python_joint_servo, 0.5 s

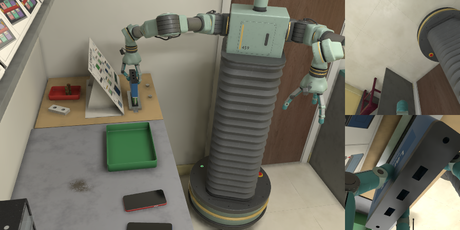R joints 105 23 104 112 62 78 -85, 208 -597 137, 0 0 -100, -35 94 1, 61, tips 0 -19 147, 42 25 148, -41 25 148. L joints 98 36 -86 91 -126 122 -76, 534 198 258, 0 0 -100, 0 -100 0, 142, tips 0 82 147, 71 -41 147, -71 -41 147. Torso joints 483. Base. Camera 1713 -145 929, -83 -13 -54, -18 98 3
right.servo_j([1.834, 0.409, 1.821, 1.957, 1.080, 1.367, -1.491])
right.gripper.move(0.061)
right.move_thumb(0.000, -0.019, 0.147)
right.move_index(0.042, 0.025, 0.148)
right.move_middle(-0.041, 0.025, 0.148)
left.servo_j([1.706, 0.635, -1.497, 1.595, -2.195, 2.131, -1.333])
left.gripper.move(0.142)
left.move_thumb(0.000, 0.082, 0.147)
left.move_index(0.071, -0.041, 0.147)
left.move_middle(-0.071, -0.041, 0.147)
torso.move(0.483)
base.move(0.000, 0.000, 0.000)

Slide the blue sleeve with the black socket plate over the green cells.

right.servo_j([1.802, 0.420, 1.853, 1.945, 1.100, 1.362, -1.488])
right.gripper.move(0.046)
right.move_thumb(0.000, -0.011, 0.144)
right.move_index(0.040, 0.019, 0.148)
right.move_middle(-0.038, 0.019, 0.147)
